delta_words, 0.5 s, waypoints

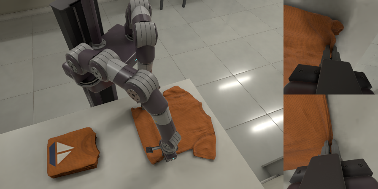R 121 918 272, 1 100 -1, 33 -1 -94, 10. L 14 918 564, 0 100 -1, -35 1 94, 9. Base. Camera 1732, 0 82 58, 100 0 0

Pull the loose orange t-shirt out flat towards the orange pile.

R left 1 down 2 away 5 tipaway 0 close 10 L right 2 down 1 near 3 tipaway 0 close 3 B500500500
